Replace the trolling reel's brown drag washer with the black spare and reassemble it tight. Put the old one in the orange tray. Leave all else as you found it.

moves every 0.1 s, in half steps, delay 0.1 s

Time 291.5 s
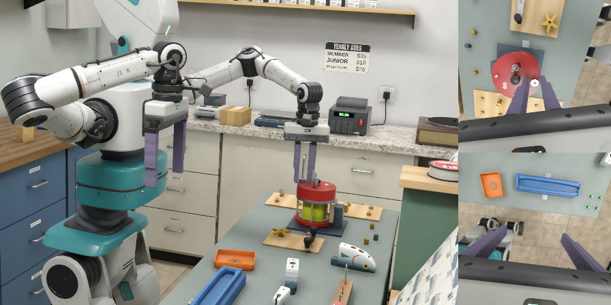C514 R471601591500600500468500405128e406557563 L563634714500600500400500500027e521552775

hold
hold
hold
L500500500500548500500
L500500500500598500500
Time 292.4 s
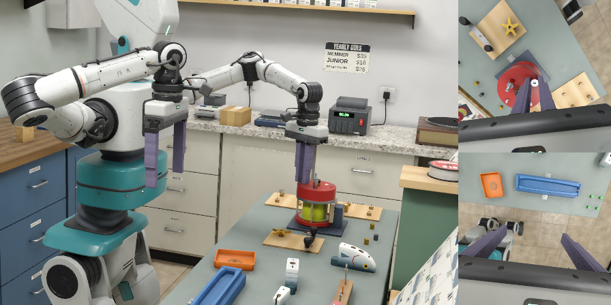C514 R471601591500600500468500405128e406557563 L563633714500600500439500580017e522556777

L500500500500616500500
L500500500500616500500
L500500500500614500500
L500500500500614500500e502506501
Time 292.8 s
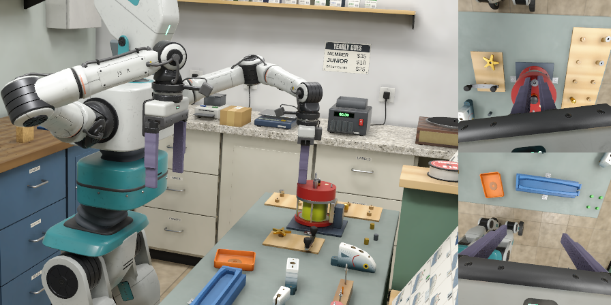C514 R471601591500600500468500405128e406557563 L563633715500600500524500597017e523559778

L501500498500616500500
L501500498500616500500
L501500498500614500500
L501500498500614500500
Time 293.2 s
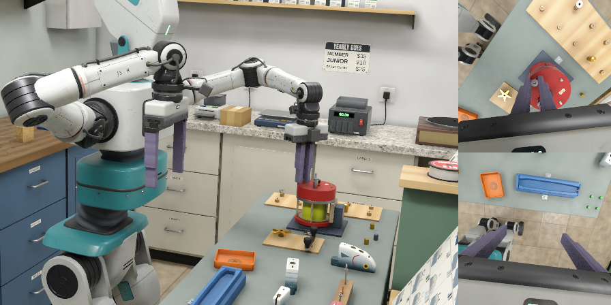C514 R471601591500600500468500405128e406557563 L563633715500600500590500544017e523561778

L501500498500616500500e502506501
L501500498500616500500
L500500500500616500500
L500500500500616500500
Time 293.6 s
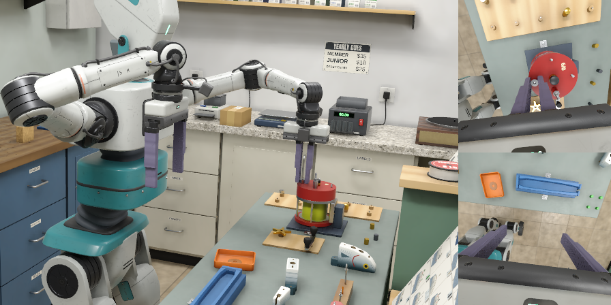C514 R471601591500600500468500405128e406557563 L563634715500600500591500458017e524563779

L498500499500614500500e502504497
L498500499500614500500
L498500499500616500500
L500500500500616500500
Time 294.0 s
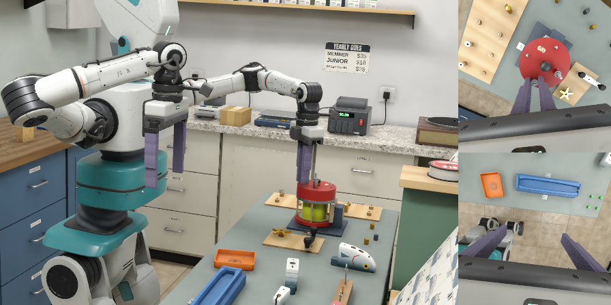C514 R471601591500600500468500405128e406557563 L563634715500600500525500403017e524565779

L500500500500616500500e503508499
L500500500500606500510
L500500500500566500500
hold
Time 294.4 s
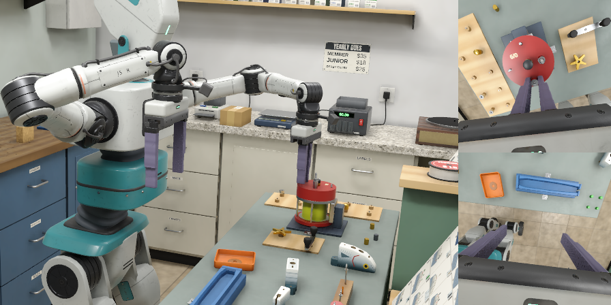C514 R471601591500600500468500405128e406557563 L563634715500600500447500415017e525567780

hold
L500500500500500500500
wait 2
L500500500500452500500
L500500500500406500500e498490499
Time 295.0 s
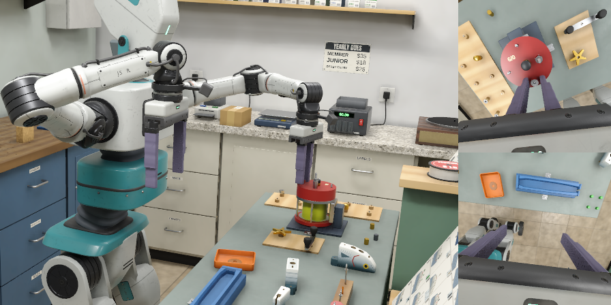C514 R471601591500600500468500405128e406557563 L563634715500600500444500417027e525568780

L498500499500390500500
L498500499500390500500
L500502500500390500500e498492499
L500500500500390500500
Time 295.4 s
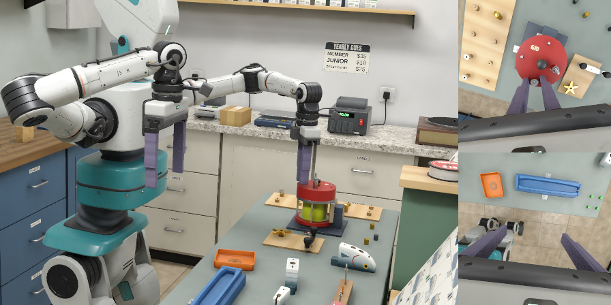C514 R471601591500600500468500405128e406557563 L563634714500600500518500402027e524566779

L500498500500390500500
L500500500499388502500e497486498
L500500500500388500500
L500500500500390500500
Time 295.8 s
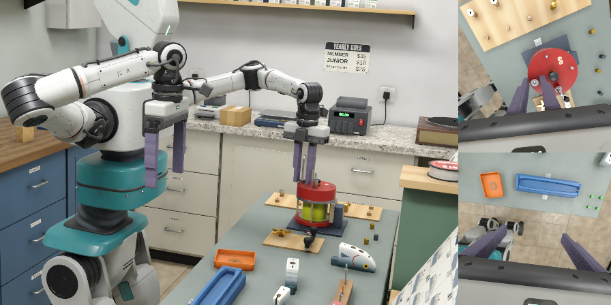C514 R471601591500600500468500405128e406557563 L563634715500600500591500458027e524564779

L500500500500390500500
L502500501500390500500
L500500500500390500500e497486498
L500500500500390500500
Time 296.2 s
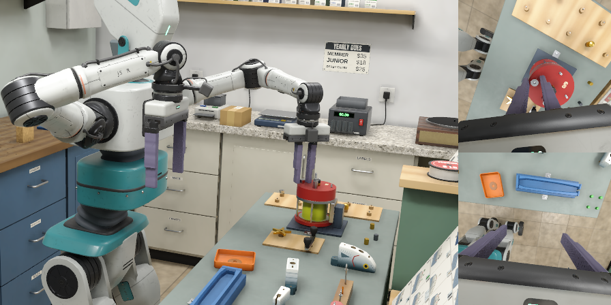C514 R471601591500600500468500405128e406557563 L563634715500600500591500540027e524562778

L500500500501390498500
L500500500501390498500
L500500500500390500500
L500500500500388500500e495482497
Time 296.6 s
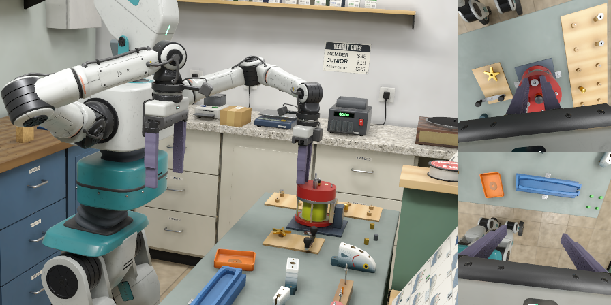C514 R471601591500600500468500405128e406557563 L563634715500600500540500592027e523560778

L501500498500388500500
L500500500500390500500
L500500500500390500500
L500500500501390498500
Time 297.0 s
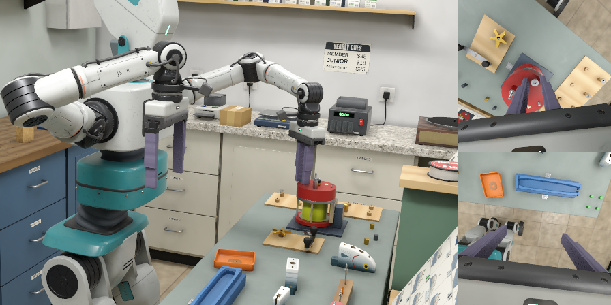C514 R471601591500600500468500405128e406557563 L563634714500600500448500585027e522557777

L500500500501390498500e494482494
L500498500500398500482
L500500500500436500500
L500500500500478500500
